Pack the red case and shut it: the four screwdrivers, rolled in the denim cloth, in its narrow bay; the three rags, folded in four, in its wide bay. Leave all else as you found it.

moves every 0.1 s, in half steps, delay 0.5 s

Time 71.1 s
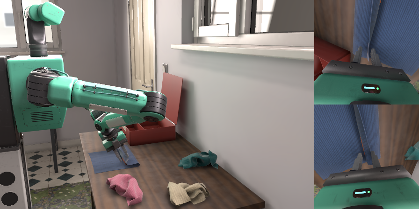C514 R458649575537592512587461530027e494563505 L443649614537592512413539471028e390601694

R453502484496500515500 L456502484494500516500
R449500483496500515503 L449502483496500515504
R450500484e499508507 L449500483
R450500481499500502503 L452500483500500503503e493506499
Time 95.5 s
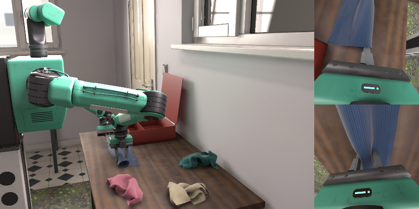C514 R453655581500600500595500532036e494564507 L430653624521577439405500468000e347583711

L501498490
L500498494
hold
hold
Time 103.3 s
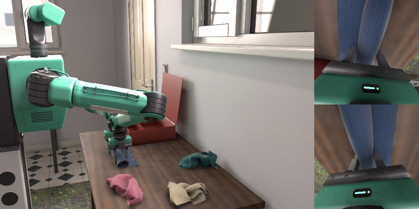C514 R453656581500600500595500532044e494565507 L441655611500600500405500468060e393603690

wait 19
R498498499500500500490 L498500499500500500490
L498500499500500500490
L498498499500500500497
R498500499
hold
hold
R498498499500500500492 L498500499500500500490
L498500499500500500490
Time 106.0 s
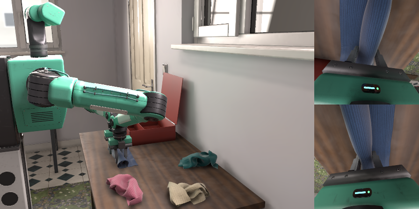C514 R453656581500600500595500532034e494564507 L441656611500600500405500468051e393604690

L498498499500500500497
hold
R498498499500500500490 L500498500500500500490
hold
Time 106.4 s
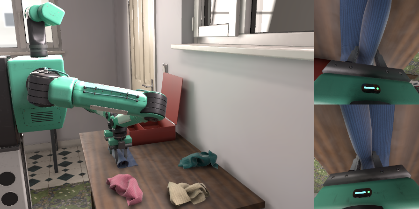C514 R453656581500600500595500532034e494565507 L441655611500600500405500468049e393603690

L498500499500500500496
hold
R498500499500498500490 L498500499500500500490
L498500499500500500490
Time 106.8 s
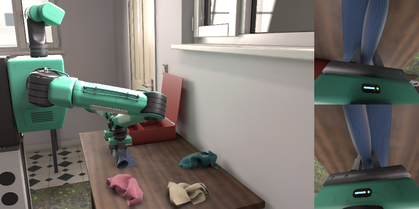C514 R453656581500600500595500532027e494565507 L441656611500600500405500468036e393604690

R494502498500500500490 L498500499500500500490
R497502497500500500490 L498500499499500502490
R497502497500498500490 L498500499499500502490
L500500500500498500500
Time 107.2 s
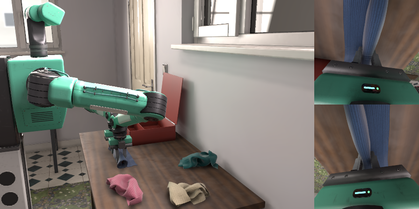C514 R453656581500600500595500532024e494564507 L441655611500600500405500468027e393603691

hold
hold
hold
hold
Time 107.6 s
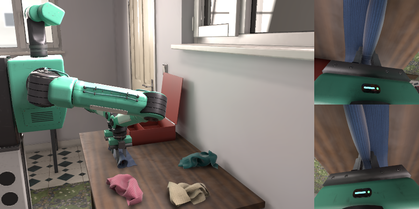C514 R453656581500600500595500532022e494564507 L441655611500600500405500468025e393603691

R497494497 L498494499
R497486497 L498486499
R498480499 L500478500
R498476499500500500500 L499474502500500500490
R497472497 L500472500500500500490
R498470499 L498468499500500500490
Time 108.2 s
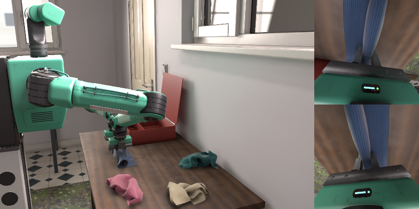C514 R453656581500600500595500532022e494564507 L441655611500600500405500468025e393603691

R497464503e504474501 L497462503
R496456507e504468508 L496454507
R494448516 L494446516
R492442525 L495440525
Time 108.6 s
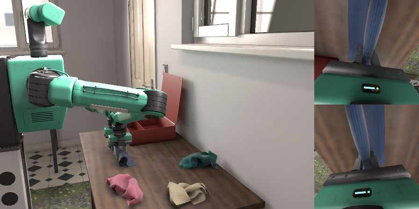C514 R453651581500600500595500532022e495562506 L441651611500600500405500468023e394602691

R491444532 L494442532
R490450536 L492450538
R491464539 L492462540
R492478543 L492476543
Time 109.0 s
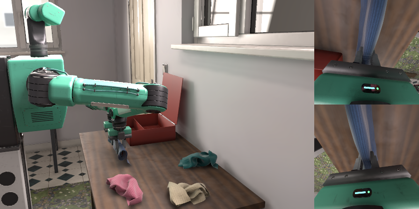C514 R452643582500600500595500532022e495557507 L440642612500600500405500468023e395599692

R491486548 L493486546
R491490550 L493488552
R490492555e488496555 L491490558
R491492560 L491490563
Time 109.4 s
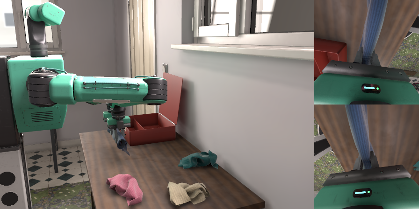C514 R451631590500600500595500532022e495551512 L439631620500600500405500468023e393593698

R491492566 L491490566
R490494568 L492492569
R490496570 L492492572
R489496575 L491492576
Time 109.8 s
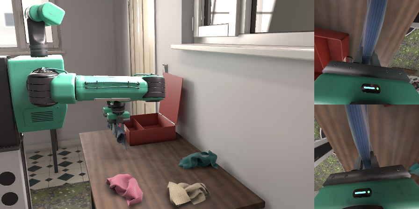C514 R449628601500600500595500532022e494550522 L437628632500600500405500468023e384587705

R491496576e468506569 L491494579
R491496576e465502570 L491494579
R491496579 L491494579
R491498579 L491494579e447460510
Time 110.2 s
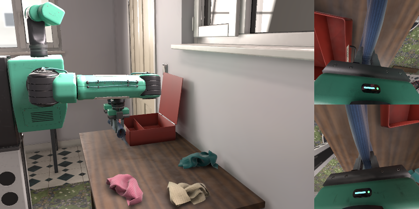C514 R447627617500600500595500532022e490550535 L435627647500600500405500469023e371579711

R491498576 L492494577e451458508
R492498569 L493494570
R495498540 L495496540
L497496510
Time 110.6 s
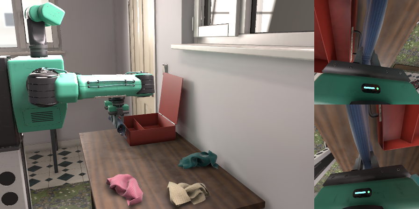C514 R445627635500600500595500532022e483551550 L433626665500600500405500469023e357570715

hold
L501496496
hold
hold
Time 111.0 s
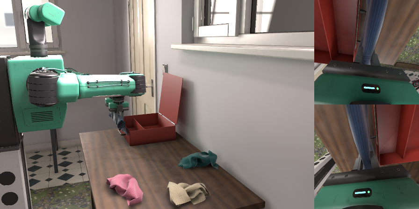C514 R443626651500600500595500532022e473553564 L431626681500600500405500469023e347562717

hold
hold
R501500496 L501496496
R514504496 L514500496
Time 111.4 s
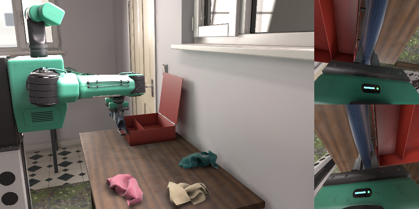C514 R443626651500600500595500532022e472553565 L432626681500600500405500469022e346561717

R527506496 L527506496
R534508497 L534508497
R535508498 L537506500
R536504501 L537502503
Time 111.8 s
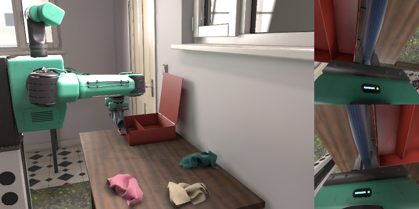C514 R443626652500600500595500532022e472553565 L431626682500600500405500469022e346561717

R536500504499500502500 L537500505499498502500
R538500508499500504500 L538498508497498503500
R538500511499500504500e490506512 L538498511497500503500
R532502509499498504500e490504512 L532500509499500504500
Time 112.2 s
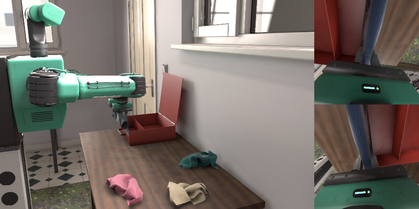C514 R450628652500600500595500532022e473555564 L438628682499600500405499468022e351565716

R522506505499500504500 L523504507498498506500
R513516503498500506500 L513516503498498506500
R507528501498500506500 L509528502498498506500
R503536500499500507500 L504534501498498506500
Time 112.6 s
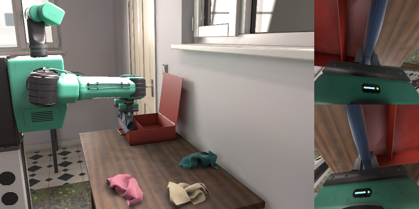C514 R458629654497600499595503532022e473556563 L446629684497600499405497468022e359569716

R501536498499500507500 L501536498498500506500
R500534497499500504500 L500534497
R497534497 L500532497499498502500
R497532497500500500500 L498530499
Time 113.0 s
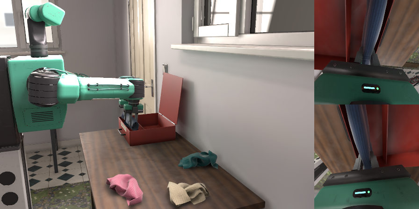C514 R463632655493600497594507532022e471558565 L451632686493600498405492468022e365572714

R498530499499500502500 L500528497499500502500
R500528497 L500528497
R498528496e485514511 L500528497
R497526497502500501500e487512510 L498524496
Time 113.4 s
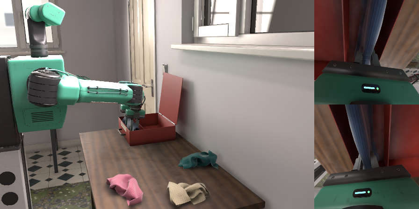C514 R464641656489599496594512532022e469565566 L452640686489599496406488468022e368575713

R497520497 L498520499500498503500
R497512497 L498512499
L500500497500500500500
hold
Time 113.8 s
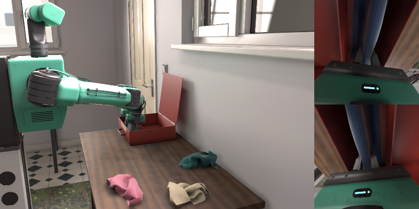C514 R464648656488599495594513531022e466569568 L452648686488599496406487469022e369578712

hold
hold
hold
R495476496499500502500 L497474497
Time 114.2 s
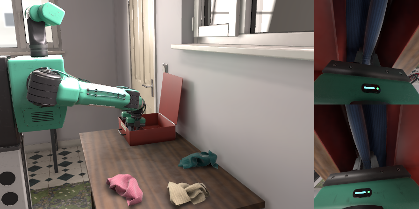C514 R464653656487599496594513531022e465571568 L452652686486599496406486468022e370580711

R494454495 L495454496
R492450494 L494448495
R492456494 L492454494499498502500
R491466495499498502500 L494464495
R493476496 L494474498499500502500
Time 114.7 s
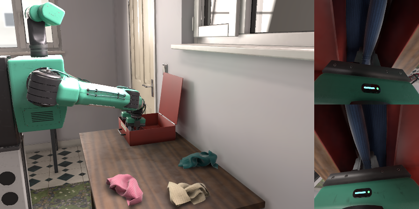C514 R464652656487599496594514531022e465571568 L452651686486599496406486469022e370580711

R493484496500500503500 L493484496
R494494495
R494506495 L495504496
R494514495 L495512496
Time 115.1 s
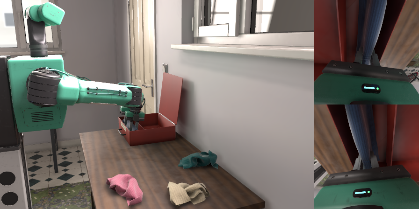C514 R462642655487599495594514531022e468567567 L450641685486599496406485468022e368577712

L497508497500498500500
hold
hold
R498498496
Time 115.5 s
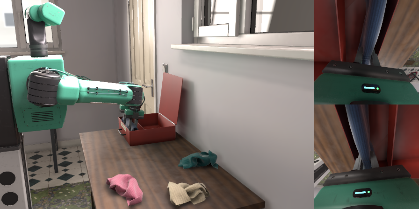C514 R461640655485599495594516532022e469566566 L449639685486599495406485469022e368576713

hold
hold
hold
R500504497 L501504498
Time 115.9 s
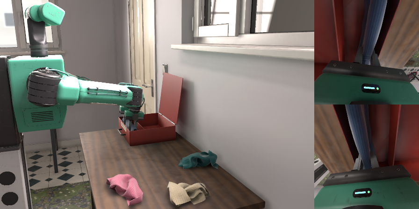C514 R461642655485599495594516532022e468567566 L449641685485599495406485469022e367576713

R501510498 L503510500
R506512500500500497500 L507510501500500497500
R512508502502500494500e492496512 L512506502501498496500
R516504503504500493500 L516504503504498493500e508498499
R520502504503500490500 L522502505503500490500
R522504505503500490500 L523502507502498488500
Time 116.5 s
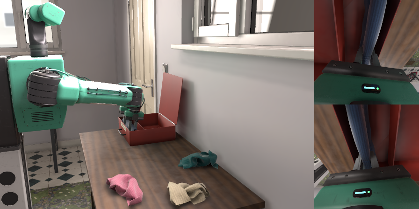C514 R461642655485599495594516532022e468567566 L449642685485599495406485469022e368577713

R520508504505500488500 L522506505503498487500
R516512503505500488500 L517510504505498488500
R514514502503500490500 L514512502503498490500
R508516499 L508514499
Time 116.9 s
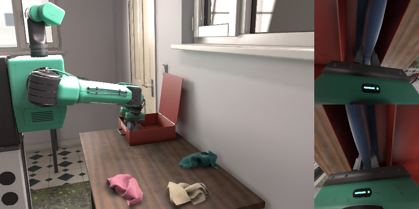C514 R464645656489599496594512532022e467567567 L452644686488599496406488468022e369577712

R500516497500500497500 L501514498501500496500
R497516497 L498514499
R497514497 L498512499
R498508496 L500506497
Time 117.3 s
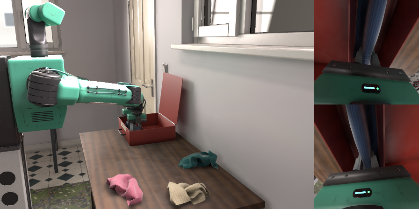C514 R468647657497600499595503532022e467567568 L456647688497600499405497468022e369578712

L500500497
hold
hold
hold
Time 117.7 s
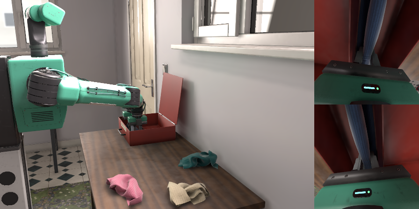C514 R470651658500600500595500532022e465569569 L458651688501600500405501468022e368579712

hold
hold
R498496496
hold
hold
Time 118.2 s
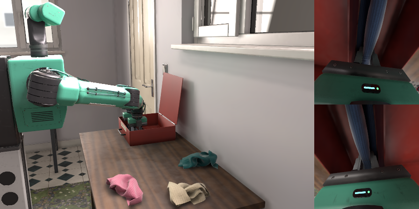C514 R470652658500600500595500532022e465570569 L458652688501600500405501468022e368580711

hold
R495478496 L497478497500498503500
R492458494499500504500 L493458496499498504500
R490450494 L490448494498500506500
R488450492499500504500e508474499 L488448492498500506500
R485448493498500506500e507474498 L487446494498500506500
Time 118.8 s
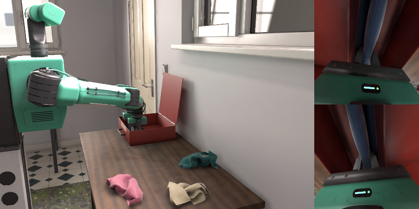C514 R470652658500600500595500532022e465569569 L458652688501600500405501468022e368580711

R484446491498498506500e507474501 L485444493498500506500
R479438490498500506500 L482436493
R478434489498500506500 L479434490497498503500
R473444488498500506500 L473440488498498506500
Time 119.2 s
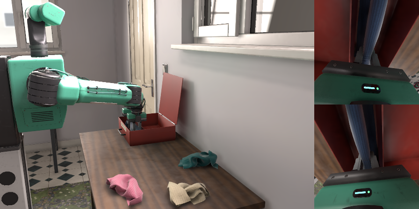C514 R468644657498600499595502532022e467566567 L456644687497600499405497468022e368577712

R469456487498500506500 L469454487498500506500
R457472482498500506500 L459470484496500507500
R443486478498500509500e505500494 L446484480497498510500
R436494477497500510500e501504498 L436492477497500510500
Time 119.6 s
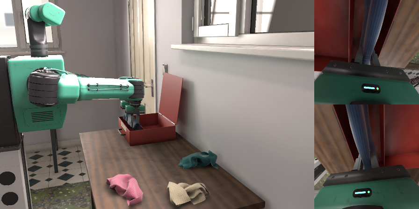C514 R465631656493600498595507532022e471559566 L453631686494600498405493468022e367573714

R438498477497498510500e500508500 L437496478497500510500
R453514481496498507500 L455514483
R473530488499500504500 L473530488499498504500
R495528496 L495528496
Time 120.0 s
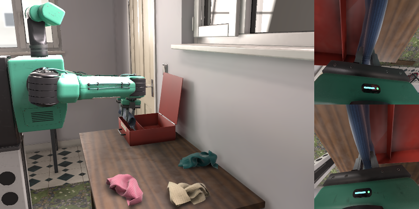C514 R456623653489599496594512531022e473555564 L445623683488599496406488468022e363569715

R514518502 L514518502
R529510506 L528510508
R536504510 L536504510
R533502510 L536500510
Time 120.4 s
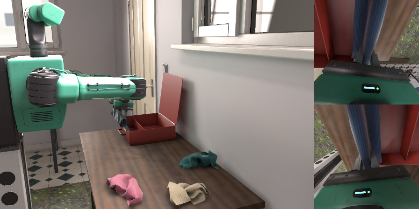C514 R445625649483598494593519532022e474557563 L433625680483598494407482468022e356567716

R530500507 L530500507
R526498506 L526498506
R525498505 L526498506
R522500505 L523498507e524500497
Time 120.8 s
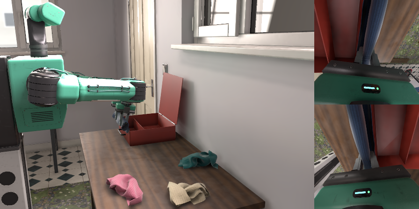C514 R449630651482598494593519532022e473560563 L437629681482598494407481468022e359569715

R520500504 L522498505
R512498502
L501496498
hold
